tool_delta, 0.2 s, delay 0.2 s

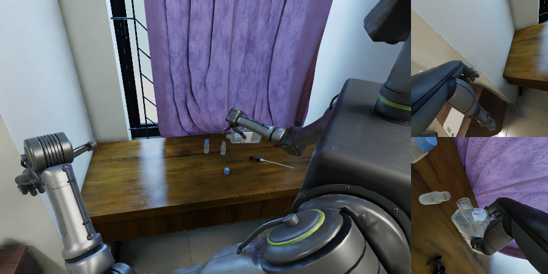R 253 759 1210, 59 80 13, -29 6 96, 40, tips 18 27 147, 25 85 149, 5 84 149, -15 81 145, -33 82 130. L -402 526 476, 0 100 0, 84 0 -54, 114, tips 18 13 147, 25 -124 148, 5 -124 149, -15 -125 145, -33 -123 122. Camera 1638, 2 54 84, 100 -4 0

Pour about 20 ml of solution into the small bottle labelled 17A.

R510503502501490501485t500531491i499481495m500491497r501494498l500500500 L500500500500500500500
